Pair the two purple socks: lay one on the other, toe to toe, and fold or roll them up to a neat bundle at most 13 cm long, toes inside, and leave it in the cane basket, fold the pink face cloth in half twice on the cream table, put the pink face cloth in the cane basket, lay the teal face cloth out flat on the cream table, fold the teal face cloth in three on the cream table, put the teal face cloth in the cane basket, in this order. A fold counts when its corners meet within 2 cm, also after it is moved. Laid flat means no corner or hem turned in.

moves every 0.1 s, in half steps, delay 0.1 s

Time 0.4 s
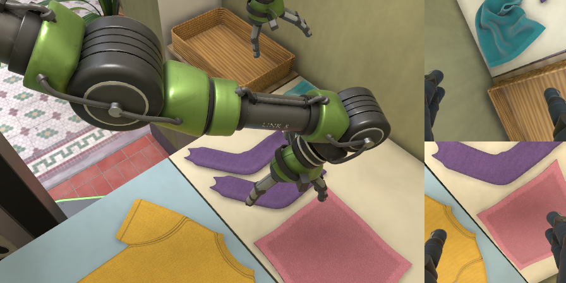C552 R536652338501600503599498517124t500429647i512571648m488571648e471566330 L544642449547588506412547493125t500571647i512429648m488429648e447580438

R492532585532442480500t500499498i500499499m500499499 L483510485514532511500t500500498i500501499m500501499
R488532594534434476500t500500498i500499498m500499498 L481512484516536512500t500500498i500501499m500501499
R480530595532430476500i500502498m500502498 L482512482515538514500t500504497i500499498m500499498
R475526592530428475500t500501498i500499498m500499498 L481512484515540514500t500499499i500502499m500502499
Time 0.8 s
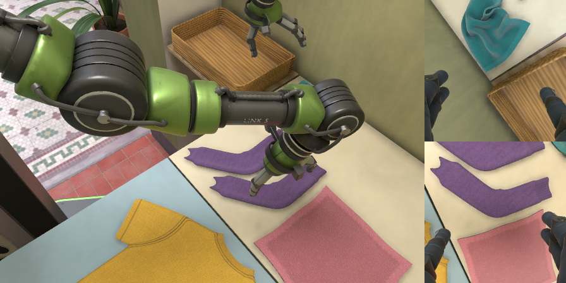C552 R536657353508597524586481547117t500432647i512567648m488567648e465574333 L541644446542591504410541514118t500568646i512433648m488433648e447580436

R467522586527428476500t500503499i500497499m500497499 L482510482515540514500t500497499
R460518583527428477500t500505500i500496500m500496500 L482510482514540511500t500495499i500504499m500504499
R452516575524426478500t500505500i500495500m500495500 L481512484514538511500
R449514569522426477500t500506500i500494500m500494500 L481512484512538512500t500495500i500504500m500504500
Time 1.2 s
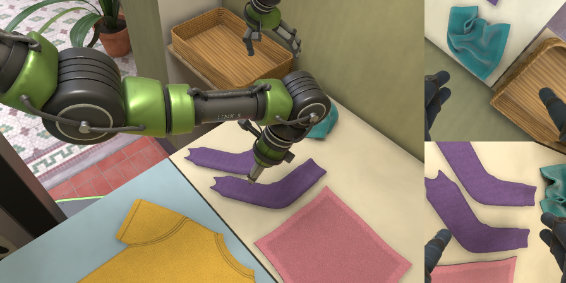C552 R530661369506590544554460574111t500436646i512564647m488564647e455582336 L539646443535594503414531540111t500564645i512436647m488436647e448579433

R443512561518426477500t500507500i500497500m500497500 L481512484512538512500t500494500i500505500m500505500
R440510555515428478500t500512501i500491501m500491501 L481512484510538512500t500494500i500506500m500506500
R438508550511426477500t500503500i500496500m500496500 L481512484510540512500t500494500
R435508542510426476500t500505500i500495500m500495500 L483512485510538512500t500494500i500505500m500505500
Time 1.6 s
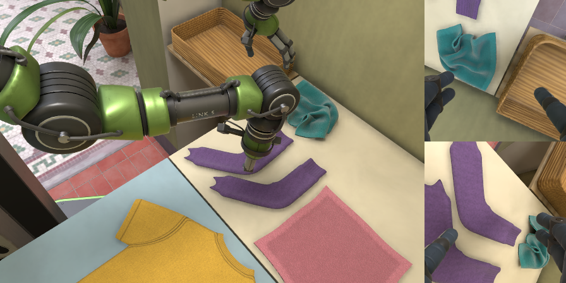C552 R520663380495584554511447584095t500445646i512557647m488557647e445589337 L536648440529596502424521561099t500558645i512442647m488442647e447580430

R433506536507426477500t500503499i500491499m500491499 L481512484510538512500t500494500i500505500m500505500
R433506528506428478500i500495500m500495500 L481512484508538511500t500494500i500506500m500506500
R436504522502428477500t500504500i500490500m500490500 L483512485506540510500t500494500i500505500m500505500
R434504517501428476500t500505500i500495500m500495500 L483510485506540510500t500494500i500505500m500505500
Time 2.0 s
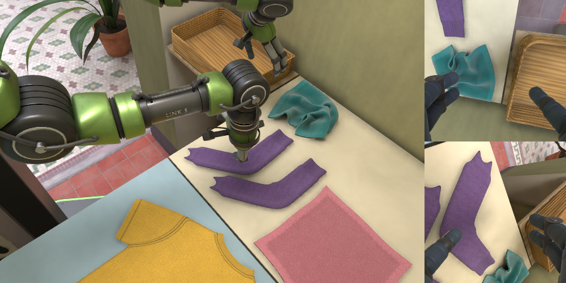C552 R509664385483583553466445576083t500449645i512550647m488550647e434595337 L533650437522598502439512578086t500551645i512448647m488448647e445581427

R436502513499426475500t500505500i500495500m500495500 L483512485506540510500t500494500i500505500m500505500
R437500507497426474500t500506500i500495500m500495500 L481512484505538512500t500495500i500506500m500506500
R442498501494426471500t500505500i500495500m500495500 L483512485505540512500t500494500i500505500m500505500
R444498497493426470500t500506500i500494500m500494500 L483510485504540511500i500506500m500506500
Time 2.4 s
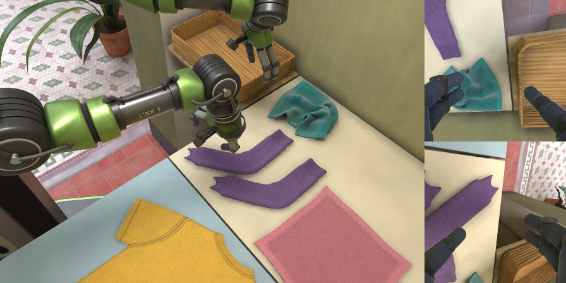C552 R498664387474587542428454552071t500455645i512543647m488543647e423600334 L530652434516599501460506591074t500545645i512454647m488453647e443583426

R448494493490426471500t500505500i500495500m500495500 L482512482504542511500t500495500i500505500m500505500
R450492489486428469500t500506500i500494500m500494500 L481512484504542511500t500495500i500506500m500506500
R456486485485428466500t500506500i500495500m500495500 L481512484502542510500t500495500i500505500m500505500
R460482483484428465500t500506500i500494500m500494500 L481512484502542510500t500495500i500506500m500506500
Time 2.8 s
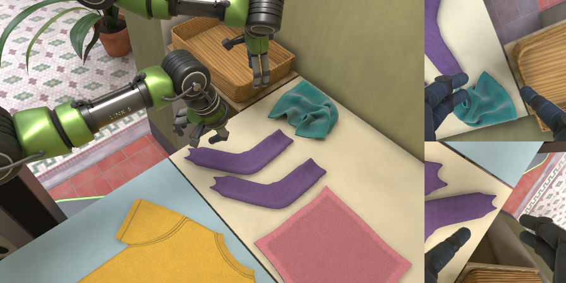C552 R489663385477594524405472516059t500461646i512537647m488537647e412603330 L527654430509600500484502599062t500539645i512459647m488459647e440585424

R467476482482430464500t500505500i500495500m500495500 L481514484499542511500t500495500i500505500m500505500
R471474482480434464500t500505500i500495500m500495500 L484512483500540509500t500495500i500505500m500505500
R477476484482444469500t500505500i500495500m500495500 L486510487498534508500t500496500i500505500m500505500
R484480488485458477500t500505500i500495500m500495500 L487508489499526506500t500497500i500505500m500505500
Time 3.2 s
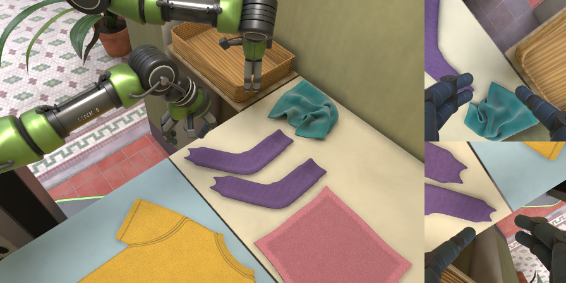C552 R484659381492599506403494476048t500467646i512532647m488532647e401604324 L524656427502600499509501600051t500533645i512465647m488465647e437588423

R490488493491474487500t500505500i500495500m500495500 L491506496500516504500t500496500
Rt500509498i500493499m500493499 Lt500488497i500509498m500509498
Rt500501500i500499500m500499500 L497502501500502500500t500499500i500501500m500501500
Rt500511497i500491498m500491498 Lt500502500i500501500m500501500
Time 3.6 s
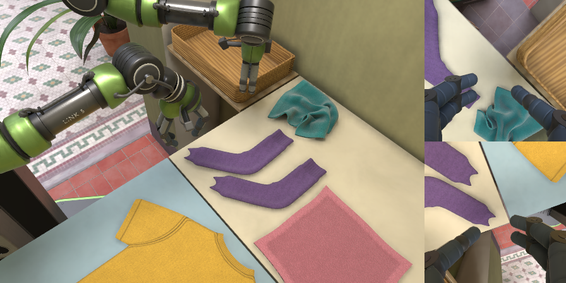C552 R482656379500600500408500461034t500474645i512526646m488526646e396604321 L523657426499600499519501598037t500526644i512472646m488472646e435589423

Rt500498501i500501500m500501500 Li500498501m500498501
hold
hold
hold
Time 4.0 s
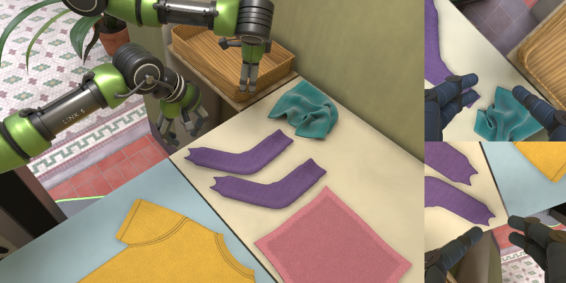C552 R482656379499600500408500462033t500475645i512525646m488525646e396604321 L523657426499600499519502598043t500530645i512470647m488470647e435589423

R496502503 L494502504
hold
hold
hold
hold
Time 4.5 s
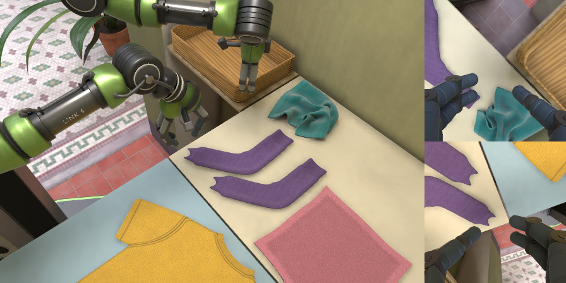C552 R482656379499600500408500462035t500473646i512526646m488526646e396604321 L523657426499600499519502598043t500530645i512470647m488470647e435589423

B500501499
B502505493
B506513481
R497502505 B510522468
B514530457
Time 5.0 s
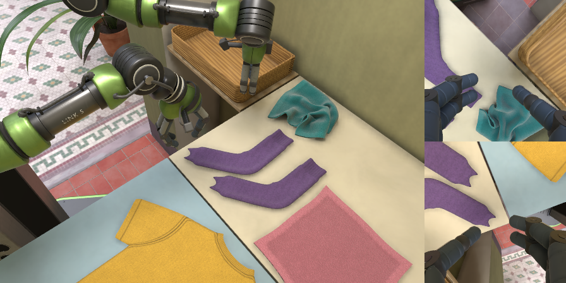C552 R483656378500600501407500464035t500473646i512526646m488526646e396604323 L524657424500600499521501598043t500530645i512470647m488470647e437589424

B517537447
B520543438
R501502498 B523547431
B525549427
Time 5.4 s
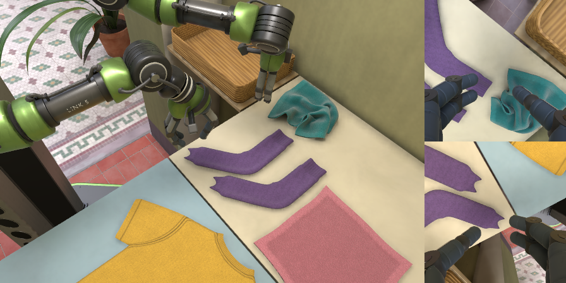C552 R488656378500600500402500479035t500473646i512526646m488526646e394604336 L536657417499600498536502593043t500530645i512470647m488470647e450588429

B526550424
B526551424
B525550426
B523547430
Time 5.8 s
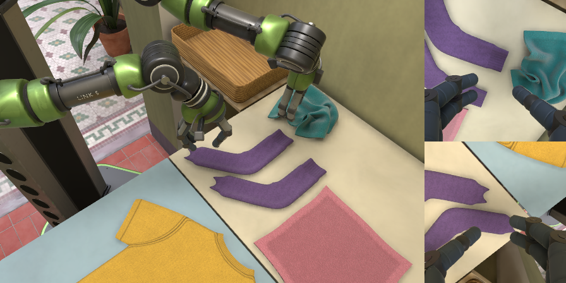C552 R495656373500600500400500502035t500473646i512526646m488526646e394604354 L551657400499600499556502583043t500530645i512470647m488470647e470588432

B520543436
B517537445
B514530455
B511523466
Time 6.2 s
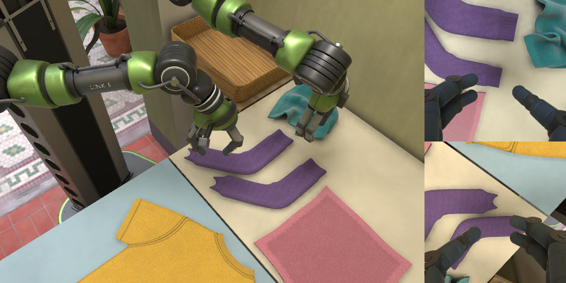C552 R501657369499600500402499521035t500473646i512526646m488526646e397604370 L561657385498600499571502570043t500530645i512470647m488470647e487588431

B507515478
B503507490
hold
hold
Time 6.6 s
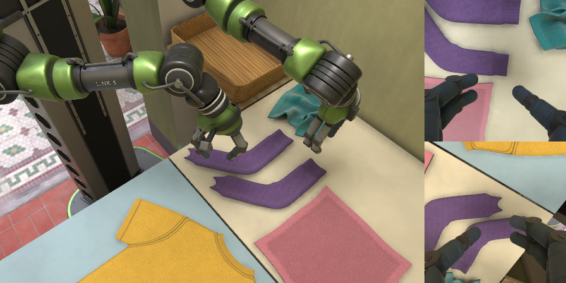C552 R503657367499600500404499528035t500473646i512526646m488526646e399604375 L564657378498600499576502565043t500530645i512470647m488470647e493589430

hold
hold
L502502501
hold
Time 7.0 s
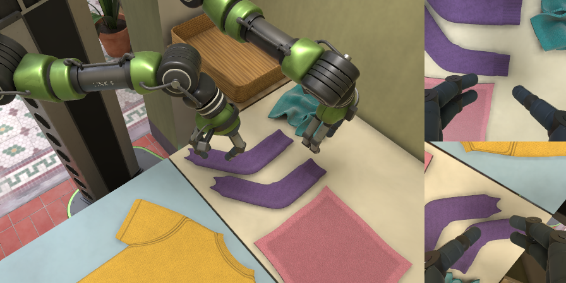C552 R502656367500600501404500528035t500473646i512526646m488526646e399604375 L563657378499600499576502565043t500530645i512470647m488470647e493589430

hold
hold
hold
R499510502e502508501 L497510501e501508498
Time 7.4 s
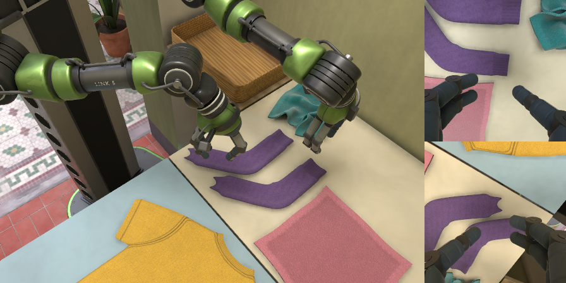C552 R502656367500600500404500528035t500473646i512526646m488526646e399604375 L563657378499600499576502565043t500530645i512470647m488470647e493589430

R499526502e502524501 L499526502e501524498
R499544502e502540501 L499544502e501540498
R498558499e500550500 L500556500e501548498
R498564499e500552500 L500562500e503550499
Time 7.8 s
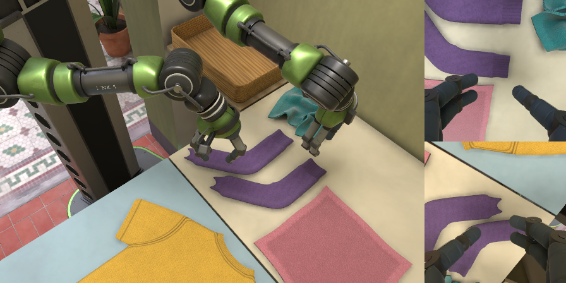C552 R502660367500600500404500528035t500473646i512526646m488526646e399608375 L563661378499600499576502565043t500530645i512470647m488470647e493592430

R497560501e500552500 L497558501e501550498
R499548502e500550500 L497548501e500550500
R499530502e502544501 L497532501e499546502
hold
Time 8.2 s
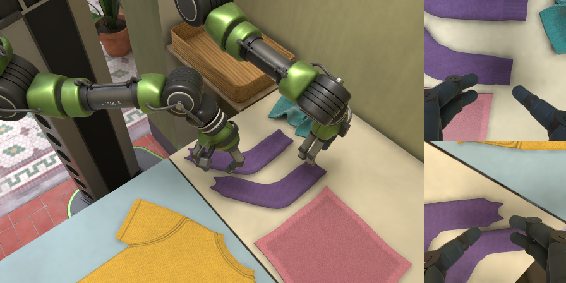C552 R502671367500600501404499528035t500473646i512526646m488526646e399617375 L563671378499600499576502565043t500530645i512470647m488470647e493601430

hold
hold
L499502502
hold
hold
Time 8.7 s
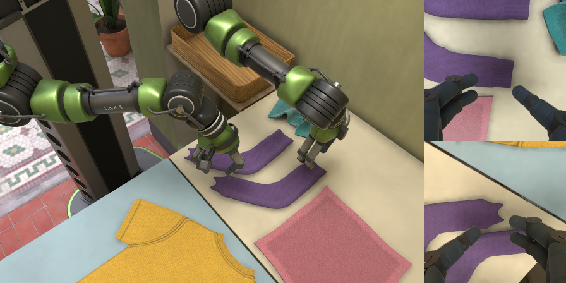C552 R502672367500600500404500528035t500473646i512526646m488526646e399620375 L563673378499600499576502565043t500530645i512470647m488470647e493604430

R499514502 L501512503
R499526502 L502524505
R499546502500498500500 L505542507500498500500
R500558500 L506556510
R502566501498498499500 L506562510
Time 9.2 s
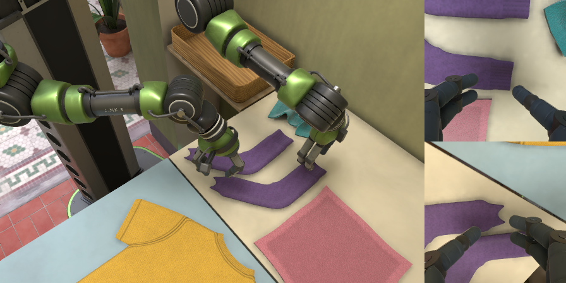C552 R503676367500600500404499528035t500473646i512526646m488526646e400620375 L564676378499600499576502565043t500530645i512470647m488470647e494604429

R502562501 L505560509500498500500
R499548502 L504546506
R499530502501498498500 L503530504
R499516502 L499516502
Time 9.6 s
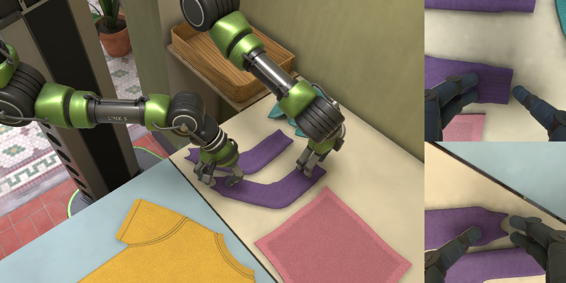C552 R503686367500600500404500527035t500473646i512526646m488526646e400620375 L565686379498600499575502566043t500530645i512470647m488470647e497601427

hold
hold
hold
hold
hold
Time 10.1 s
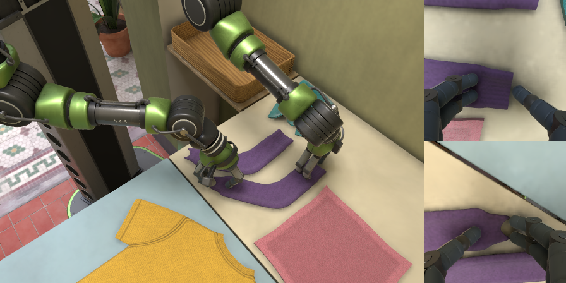C552 R503688367500600500404500526035t500473646i512526646m488526646e400620375 L565688380498600499575502566043t500530645i512470647m488470647e498600426

R498502499
hold
L500502500
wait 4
R497504501 L497502501
R497506501 L497506501
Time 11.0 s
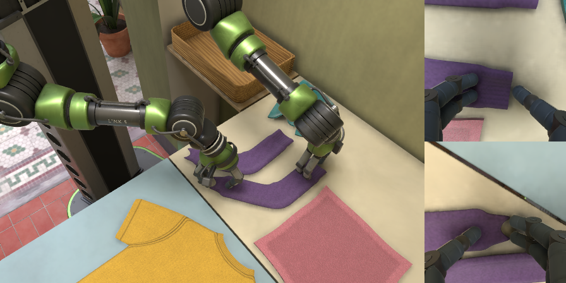C552 R503688367500600500404500526035t500473646i512526646m488526646e400620375 L566688379498600499575502566043t500530645i512470647m488470647e498600426

R497510501 L497508501
R498510499 L498508499
R498512499 L499508502m500499500
R497510501t500499500 L499508502i500499500
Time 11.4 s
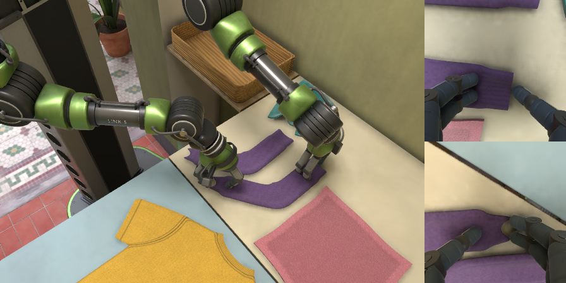C552 R503689367501600500403501526035t500474645i512526646m488526646e400620375 L565689379498600499575502566043t500530645i512471646m488471646e498600426

hold
R497508501t500503500i500496500m500496500 Lt500497501i500504501m500503501
R500508500 L496508498t500496501m500504501
R503508499m500496500 L495508497i500504500
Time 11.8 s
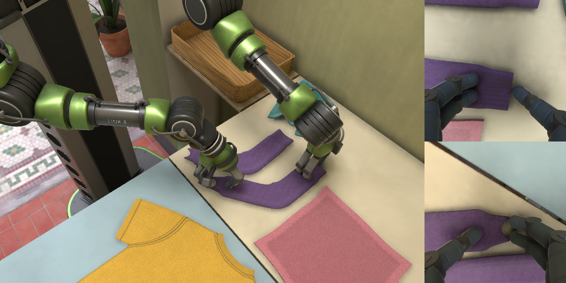C552 R503689367501600500403501526033t500474645i512525646m488525646e401620375 L565689379498600499575502566042t500530645i512471647m488471646e499599426

R503508499t500503500i500496500m500496500 L493508496t500495500i500506500m500505500
R504508497t500503500i500496500m500496500 L493508496t500494500i500506500m500505500
R505508498t500503501m500496501 L491508496m500505500
R505508498t500503501i500496500m500496500 L490506497t500494500i500505500m500505500
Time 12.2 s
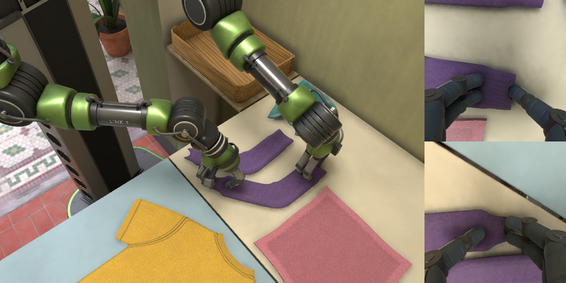C552 R504689366501600500403501526024t500478644i512520646m488520646e402620375 L565689378499600499575502566032t500525646i512477647m488476646e498599425

R505508498t500503501i500496500m500495500 L490506497t500494500i500505500m500505500
R505510498t500503501i500496501m500495500 L490508497t500494500i500505500m500504500
R504508497t500503501i500496500m500495500 L491508496t500494500i500505500m500504500
R503508499t500502501i500496500m500495500 L491508496t500494500i500505500m500504500
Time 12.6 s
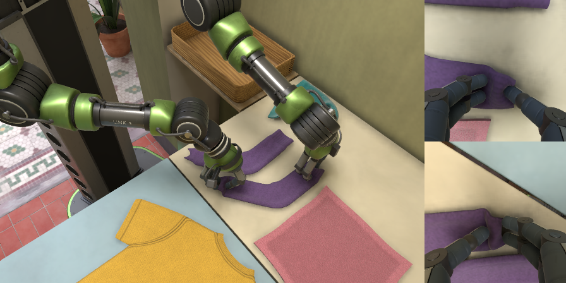C552 R506689366501600500403501526014t500484645i512517647m488515647e403620375 L564689377499600499575502566020t500519646i512482646m488482646e498600425

R503508499t500503501i500495500m500495500 L491508496t500494499i500505500m500504500
Rt500503501i500495500m500495500 L491508496t500494499i500505500m500504500
R498510499t500503501i500495500m500495500 Lt500495500i500504500m500504501
Rt500504501i500495500m500495500 L492506498t500496500i500504500m500503501
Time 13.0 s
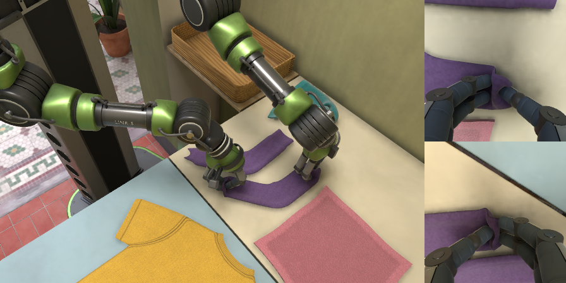C552 R507689366501600500404501526005t500488645i512512647m488510647e404620375 L562689376499600499575502566008t500513645i512488646m488487646e497599424

R496510500t500504500i500495500m500495500 Lt500496501i500504501m500503501
Rt500498500i500495500m500495500 L496508500t500495500m500504500
Rt500497500i500495500m500494500 Lt500495500i500504500m500504500
Ri500494499m500494499 Lt500494500i500505500m500504500
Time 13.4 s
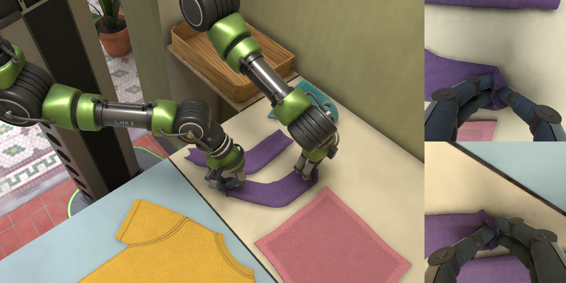C552 R507689365501600500404501526000t500490645i512507647m488506647e404620375 L562689376499600499575502566000t500508646i512492647m488491646e497600424

R497508501i500494500 Lt500494500i500505500m500504501
Rt500502499i500497498m500497498 Lt500493499i500505500m500505500
Rt500508498i500495497m500494497 Lt500498499i500501500m500506500
Rt500513495i500491495m500490495 Lt500495498i500503499m500503499
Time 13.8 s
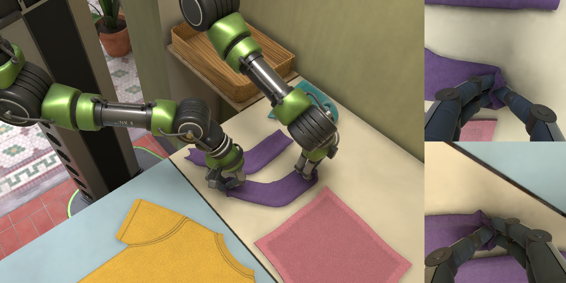C552 R507689366501600500404501526000t500489645i512503647m488503647e404620375 L562688376499600499575502566000t500507647i512493648m488492648e497599424

L498512504t500490496i500507497m500506497
Lt500485493i500511495m500510495
Lt500482491i500513494m500512494
hold
R495506502 L496508505m500512495
R493498505 L493500510
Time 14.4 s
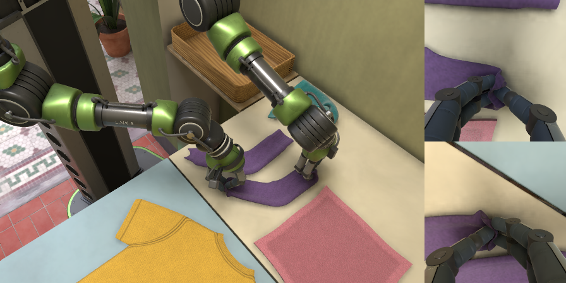C552 R507689365501600500404501526000t500490644i512504646m488503647e404620375 L562689376499600499575502566000t500506647i512493647m488493647e497599424

R488484512 L490486515500498500500
R482458523 L482460527
R474436532499498502500 L474438536
R460434541499496502500 L457434548501498498500
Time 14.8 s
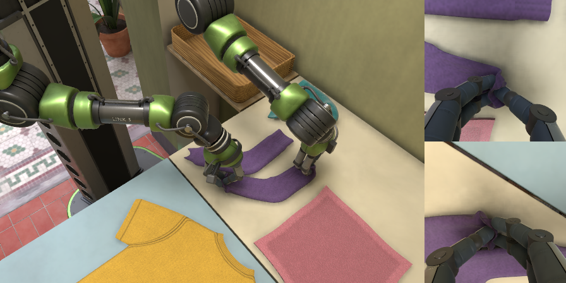C552 R505684368500600500403500526000t500490645i512504646m488503647e402620375 L560684379499600499575502567000t500506647i512493647m488493647e494603428

R451446545 L447446554501496498500
R446474547499496502500 L442474556501494498500
R448500548500496500500 L443502557
R458526549500496500500 L455528556502496501500
